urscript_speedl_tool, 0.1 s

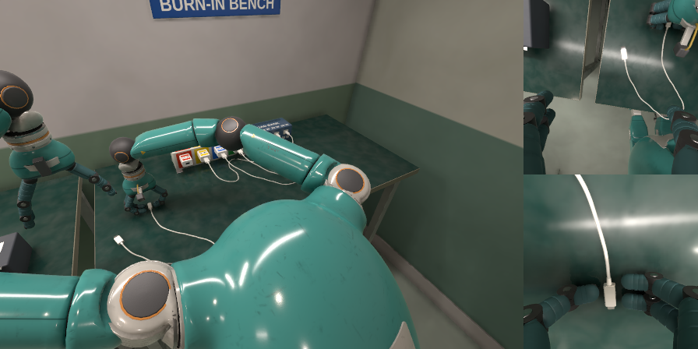R -363 601 575, 3 100 3, -88 4 -47, 22, tips 0 -21 130, 12 19 130, -12 19 130. L -398 376 371, 0 100 0, 81 0 58, 126, tips 0 75 145, 12 -74 147, -12 -74 147. Base. Camera 600, 1 62 79, 100 -2 0

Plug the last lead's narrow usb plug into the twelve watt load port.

speedl(in_tool([0.000, 0.000, 0.000, 0.00, 0.00, 0.00]), a=5) # right
rq_move(225) # right
set_thumb([0.000, 0.025, 0.000]) # right
set_index([0.000, -0.024, 0.000]) # right
set_middle([0.000, -0.025, 0.000]) # right
speedl(in_tool([0.000, 0.000, 0.000, 0.00, 0.00, 0.00]), a=5) # left
rq_move(0) # left
set_thumb([0.000, 0.000, 0.000]) # left
set_index([0.000, 0.000, 0.000]) # left
set_middle([0.000, 0.000, 0.000]) # left
set_base([0.000, 0.000, 0.00])
